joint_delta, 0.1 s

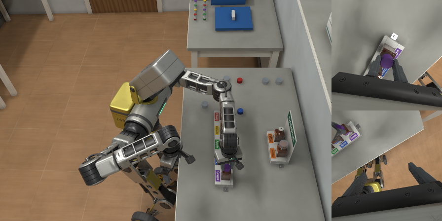R joints 1 122 35 117 -44 101 -138, 281 -290 326, 0 0 -100, 0 -100 0, 110. L joints 93 -5 -89 66 -87 92 -164, 453 -92 113, 0 0 -100, -83 -56 0, 31. Torso joints 391. Base. Camera 588 -893 1469, -30 58 -76, 92 37 -8

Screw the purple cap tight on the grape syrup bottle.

L500499500497500500498515
